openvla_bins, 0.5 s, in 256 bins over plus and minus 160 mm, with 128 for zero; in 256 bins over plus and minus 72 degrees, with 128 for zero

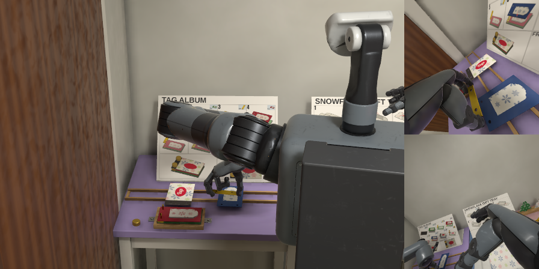R 503 -82 1534, -79 33 51, 39 -38 84, 96, tips 17 -13 122, 29 106 123, 6 107 125, -18 107 121. L 73 180 1812, 0 90 43, 100 3 -7, 70, tips 16 -4 124, 28 -95 124, 6 -86 124, -14 -42 56. Base. Camera 1787, -1 -91 -42

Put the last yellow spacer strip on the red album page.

128 128 128 128 128 128 255 128 128 128 128 128 128 128 128 128 128 128 128 84 135 115 127 76 105 145 128 128 128 128 128 128 128 128 128 128 128 128 128 128 128
